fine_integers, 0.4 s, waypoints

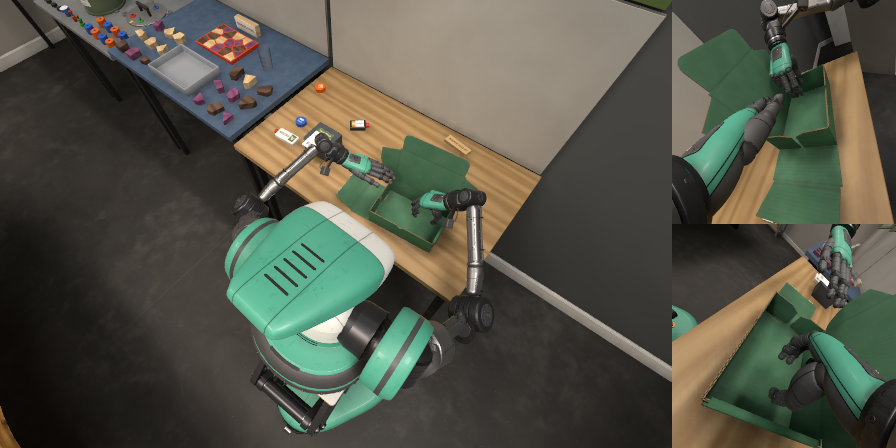R 546 -50 76, -1 1 -100, -1 100 1, 47, tips 15 16 124, 24 78 126, 6 78 125, -10 40 66, -21 39 60. L 515 183 119, 2 -23 -97, -46 86 -22, 29, tips 55 -104 74, 27 -143 97, 4 -153 102, -18 -144 98, -39 -121 88. Base. Camera -95 -187 1124, 37 31 -88, 59 -80 -4
54621,-4998,7584,193,-31285,-87,4720,1528,1577,12404,2358,7767,12564,578,7827,12528,-969,4005,6591,-2139,3906,5970,51455,18322,11913,7311,-30018,3612,2905,5518,-10400,7434,2662,-14304,9707,444,-15305,10169,-1792,-14448,9771,-3930,-12078,8803,0,0,0

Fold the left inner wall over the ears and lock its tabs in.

54790,-5515,266,179,-31351,-135,4747,1541,1510,12375,2364,7809,12564,581,7808,12525,-975,4017,6571,-2075,3905,5903,50788,21803,13171,9881,-29986,1530,2851,5516,-10403,7431,2671,-14315,9694,442,-15387,10145,-1799,-14450,9767,-3994,-12348,8441,3,3,0
